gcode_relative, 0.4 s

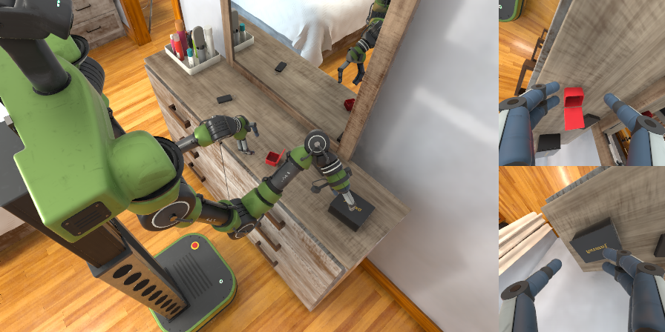R 567 -406 1154, 23 -33 -92, 33 91 -24, 60, tips 0 -39 146, 12 39 146, -12 38 147. L 531 26 1058, 37 -20 -91, 84 49 24, 65, tips 0 42 145, 12 -40 147, -12 -40 147. Camera 46 -589 2055, 33 45 -83, 78 -63 -2

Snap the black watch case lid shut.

M2
